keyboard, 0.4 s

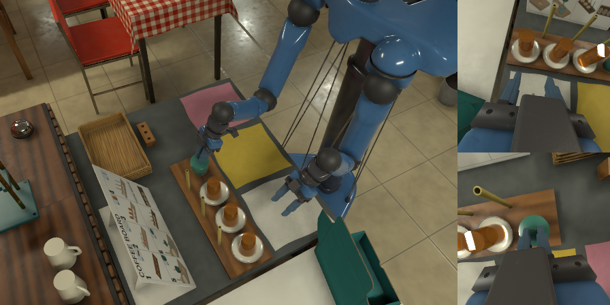R -69 1228 881, -35 92 -17, -47 -2 88, 16. L 206 1178 654, -59 74 -32, -47 0 88, 51. Base. Camera 2130, 2 81 59, 100 -3 0

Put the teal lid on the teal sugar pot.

R> f1 s1 x5
